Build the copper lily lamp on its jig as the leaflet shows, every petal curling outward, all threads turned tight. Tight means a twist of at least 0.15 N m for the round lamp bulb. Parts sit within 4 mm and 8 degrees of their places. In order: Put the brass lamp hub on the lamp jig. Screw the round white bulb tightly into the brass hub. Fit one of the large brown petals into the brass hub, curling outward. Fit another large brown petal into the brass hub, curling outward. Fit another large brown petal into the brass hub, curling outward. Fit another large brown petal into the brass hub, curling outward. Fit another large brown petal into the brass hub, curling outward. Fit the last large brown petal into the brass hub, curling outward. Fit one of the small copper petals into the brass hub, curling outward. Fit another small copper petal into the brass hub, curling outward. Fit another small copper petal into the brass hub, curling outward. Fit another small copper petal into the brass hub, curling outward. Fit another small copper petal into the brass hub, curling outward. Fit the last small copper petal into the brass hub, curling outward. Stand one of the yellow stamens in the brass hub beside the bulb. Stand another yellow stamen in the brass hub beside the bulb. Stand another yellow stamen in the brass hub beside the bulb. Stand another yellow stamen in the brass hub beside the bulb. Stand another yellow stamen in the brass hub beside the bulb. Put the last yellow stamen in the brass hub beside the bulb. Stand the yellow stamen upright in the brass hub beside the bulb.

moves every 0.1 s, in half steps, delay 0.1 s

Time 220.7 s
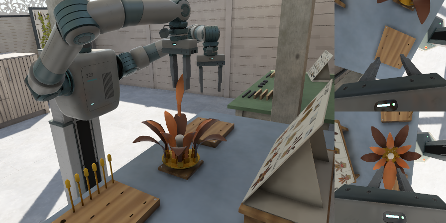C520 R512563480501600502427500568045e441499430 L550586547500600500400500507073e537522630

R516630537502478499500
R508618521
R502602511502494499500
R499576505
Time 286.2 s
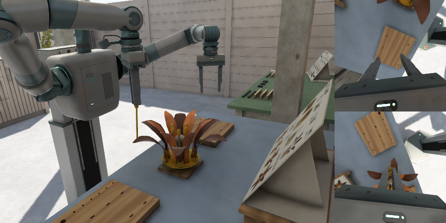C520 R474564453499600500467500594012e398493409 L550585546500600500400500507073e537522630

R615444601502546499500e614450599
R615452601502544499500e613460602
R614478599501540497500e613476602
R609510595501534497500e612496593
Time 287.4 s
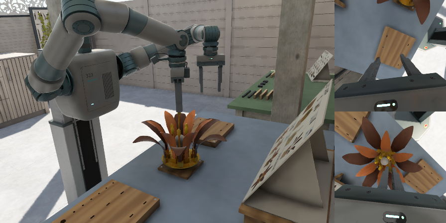C520 R508587483500600500507500600012e441492437 L550585546500600500400500507073e537522630

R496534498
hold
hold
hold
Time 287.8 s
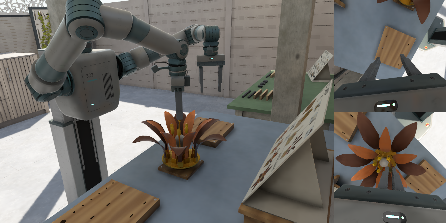C520 R508593483501600501507499600012e443495436 L550585546500600500400500507073e537522630

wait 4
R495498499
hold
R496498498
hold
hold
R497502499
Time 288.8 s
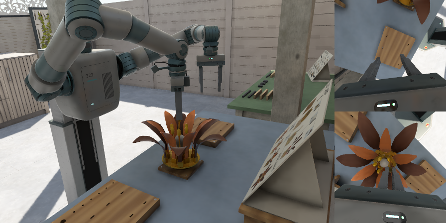C520 R508593482501600500507499600012e443495435 L550585546500600500400500507073e537522630

R496506500
R496510500
R496512500
R497512499
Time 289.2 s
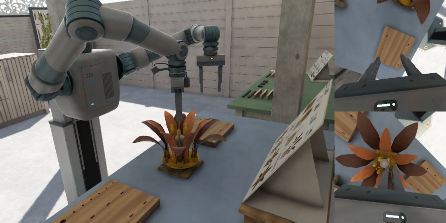C520 R508594482501600500507500600012e443496435 L550585546500600500400500507073e537522630

R497512499
R497514499
R496514500
R496514500
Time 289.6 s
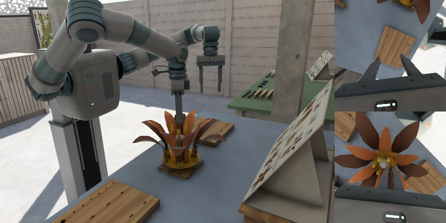C520 R508597482501600500507499600012e444497435 L550585546500600500400500507073e537522630

R497512499
R496512498
R497512499
R497512499
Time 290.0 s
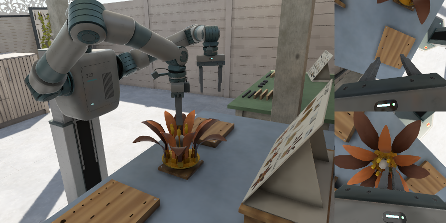C520 R508599482501600500507500600012e444498435 L550585546500600500400500507073e537522630

R497512499
R497512499
R497512499e507506503
R497514499e508506505
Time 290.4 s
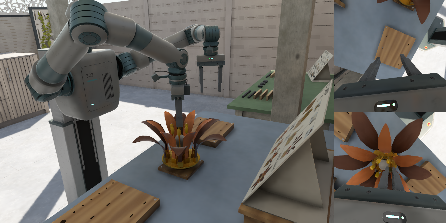C520 R508601482501600500507500600012e445499435 L550585546500600500400500507073e537522630

R497498499e503506498
hold
hold
hold
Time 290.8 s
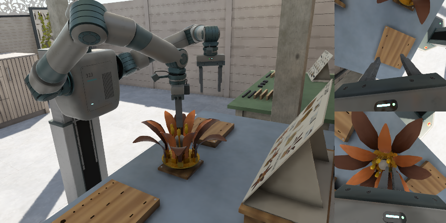C520 R508601482501600500507500600012e445499435 L550586546500600500400500507073e537522630

hold
hold
hold
R497504499
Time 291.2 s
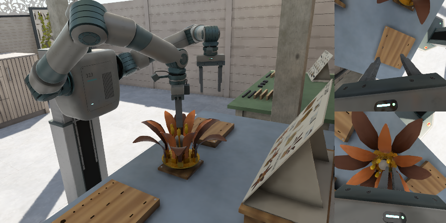C520 R508601482501600500507500600012e445499435 L550585546500600500400500507073e537522630

R497508499
R497512499
R497518499
R497498499
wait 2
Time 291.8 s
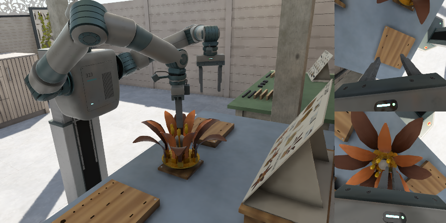C520 R508602482501600500507500600012e446499435 L550585547500600499400500507073e537522630

hold
hold
hold
R496498500500500500514
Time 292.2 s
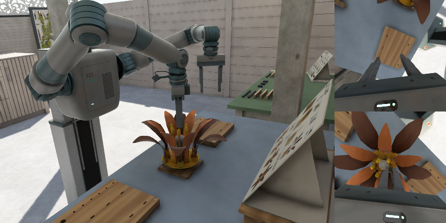C520 R508601482501600501507499600012e445499435 L550585546500600500400500507073e537522630

hold
hold
hold
hold
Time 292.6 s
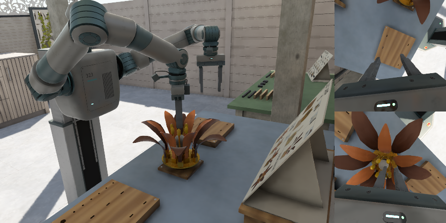C520 R508601482500600500507499600026e445499435 L550585546500600500400500507073e537522630

hold
hold
R497476499
R495452496
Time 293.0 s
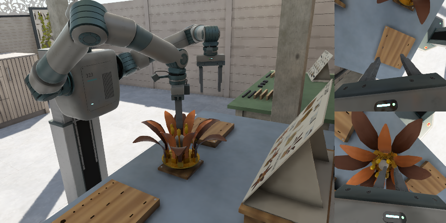C520 R508601482500600500507499600026e445499435 L550585546500600500400500507073e537522630

R484422482
R469410460
R448420429
R428444401e406478433
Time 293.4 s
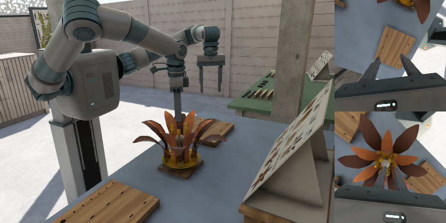C520 R506592480501600500507500600026e440495433 L550586546500600499400500507073e537522630

R415468383
R411484376
R408494375
R408500375
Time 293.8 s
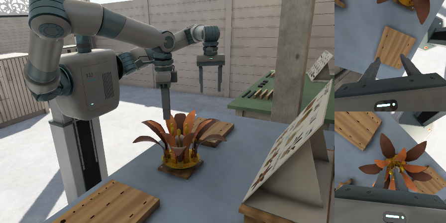C520 R495584463501600501507499600026e423492421 L550585546500600500400500507073e537522630

R408502375e388524430
R408502375
R407502374
R408502375
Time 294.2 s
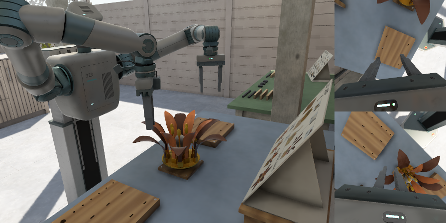C520 R480585442501600501507499600026e404496408 L550585546500600499400500507073e537522631

R413502380e392560446
R420502387e402562454
R429502402
R440500417
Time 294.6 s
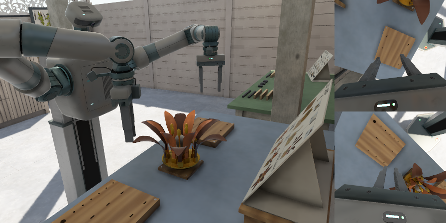C520 R466585422501600501507499600026e384505399 L550585546500600500400500507073e537522631

R454500439
R467498457497500502500
R481498476
hold
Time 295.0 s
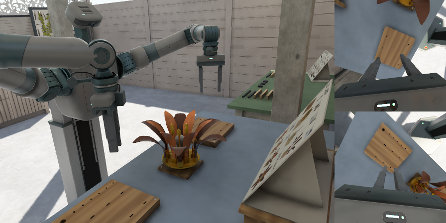C520 R458585411501600501507499600026e374511395 L550585546500600500400500507073e537522631

R496498498
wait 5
R499498503
hold
hold
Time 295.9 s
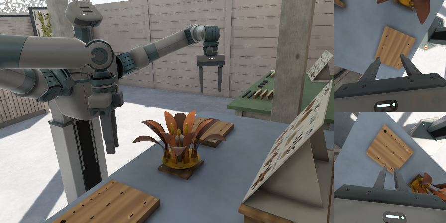C520 R457585409500600500507500600026e373511395 L550585546500600500400500507073e537522630

R513498522500504500528
R530496545500508500500
R553494576500522500500e575464520
R571492598500538500500e596450531
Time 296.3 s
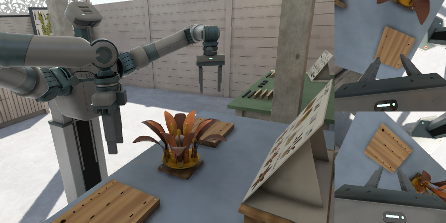C520 R460585413500600500509500600054e375510396 L549585546500600500400500507073e537522631

R580492608500560500500e609442542
R582492612502576499500e613440551
R578494610502588499500
R576492606501596497500
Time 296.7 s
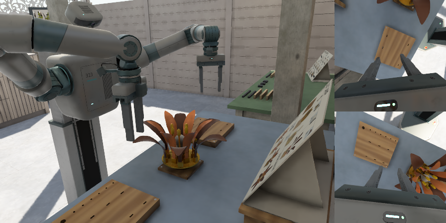C520 R473584430500600500542500591054e392501402 L550585546500600500400500507073e537522630

R575492604501598497500
R575492604501600497500
R575492604502600499500e600448589
R574494603502600499500e599450599
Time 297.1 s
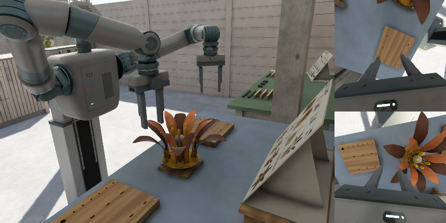C520 R486583447500600500583500555054e408491413 L550585546500600500400500507073e537522630

R574494603502600499500
R574494603502598499500
R574496603501598497500
R575502604499596498500
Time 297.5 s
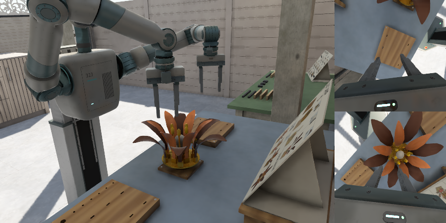C520 R498582464500600500600500502054e424483430 L550586546500600500400500507073e537522631

R580512608499590498500
R581524610502580499500
R571554598502558499500
R555580576502538499500
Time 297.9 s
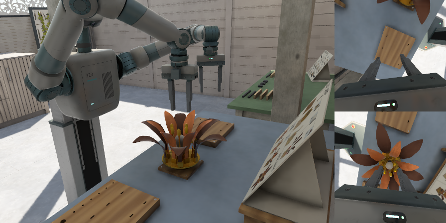C520 R512585482500600500589500454054e439480450 L550585547500600500400500507073e537522630

R533596548
R514596524
R502578508
R497556502
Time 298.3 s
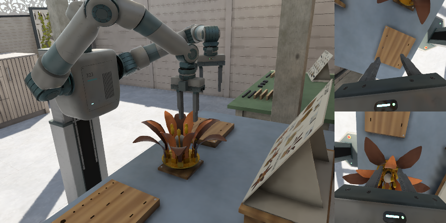C520 R518600490499600500583500444054e450487459 L550586546500600500400500507073e537522630

R497532499
hold
R497504499
hold
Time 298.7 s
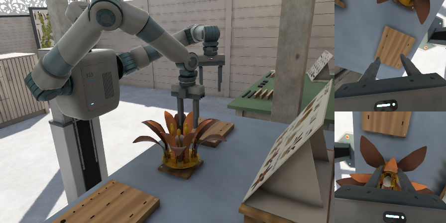C520 R518606490500600500583500444054e453490460 L550585546500600500400500507073e537522630

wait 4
R496498498
hold
hold
hold
